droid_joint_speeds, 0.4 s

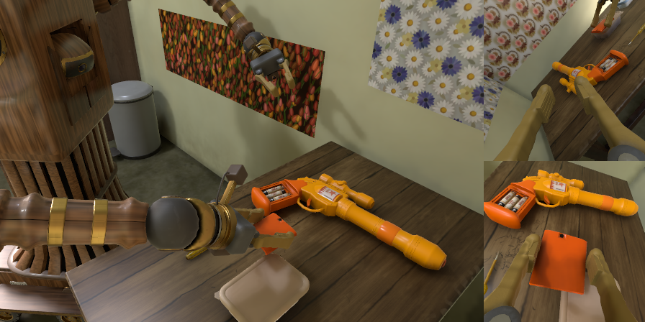R joints 65 65 96 86 126 22 -55, 587 -328 92, 64 54 -54, 65 -76 1, 62. L joints 107 26 37 77 59 -39 20, 616 58 204, 35 -90 -24, -88 -23 -41, 28. Torso joints 114. Camera 570 -762 521, -6 83 -55, 100 6 -1

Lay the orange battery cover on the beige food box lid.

[-0.18, 0.03, 0.25, -0.45, 0.32, 0.50, -0.55, 0.48, 0.00, 0.00, 0.00, 0.00, 0.00, 0.00, 0.00, 0.72, 0.000]
